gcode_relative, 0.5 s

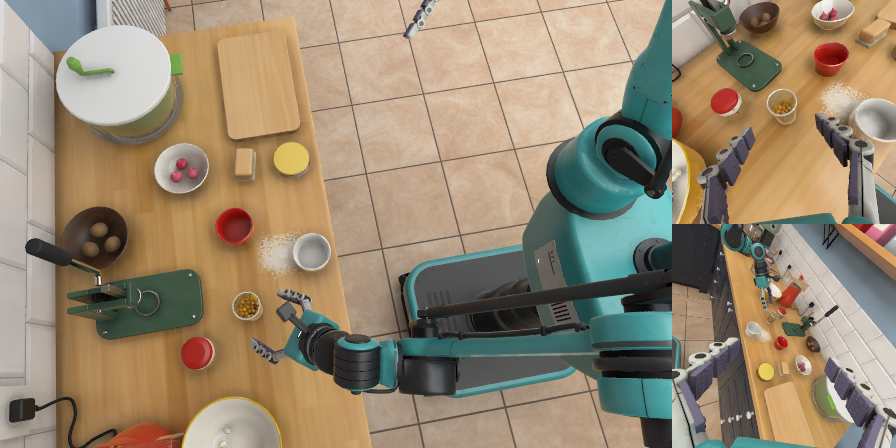R 409 -454 363, 61 67 -43, 79 -47 40, 116. L 673 -32 100, 53 -41 -74, -61 -79 0, 89. Camera 568 79 1015, -5 -29 -96, -98 17 0

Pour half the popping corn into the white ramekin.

T1 G91 G1 X0.3 Y-0.1 Z-0.1
T2 G91 G1 X35.5 Y-28.4 Z-50.6
